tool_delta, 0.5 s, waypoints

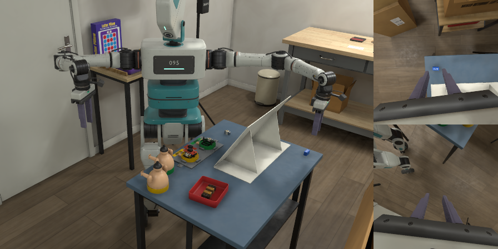R -433 786 1474, 0 100 0, -27 -1 -96, 43. L 628 836 1530, 0 100 0, -52 0 -85, 43. Base. Camera 979, 1 47 88, 100 -2 0

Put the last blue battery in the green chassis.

R500500500 L499499595500500504500 B500500500
